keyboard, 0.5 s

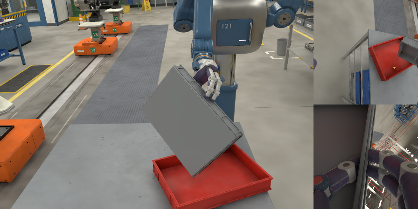R 130 344 764, -6 38 -92, 62 -71 -33, 0, tips 0 -10 145, 12 6 146, -12 5 145. L 537 198 824, -37 67 -64, -91 -39 13, 126, tips 0 75 145, 12 -74 147, -12 -74 147. Camera 621, -2 42 91, 100 6 0

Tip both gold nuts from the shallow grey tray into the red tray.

R> d34 f9 w11 k10 q11 j12 index 0 -1 -1 middle 0 1 1
